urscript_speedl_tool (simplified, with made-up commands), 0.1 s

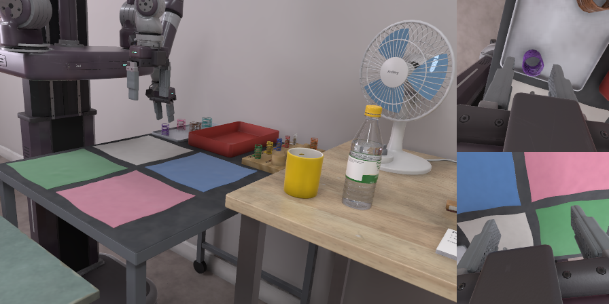R -200 176 1043, 0 100 0, -62 0 -78, 94. L -226 345 1509, 10 98 19, 87 1 -50, 46. Base. Camera 421, 2 30 95, 100 -7 0

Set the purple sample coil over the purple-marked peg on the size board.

right: speedl(in_tool([0.000, 0.000, 0.000, 0.00, 0.00, 0.00]), a=5)
right: rq_move(0)
left: speedl(in_tool([-0.014, 0.001, 0.055, 0.00, 0.00, 0.00]), a=5)
left: rq_move(129)
set_base([0.000, 0.000, 0.00])
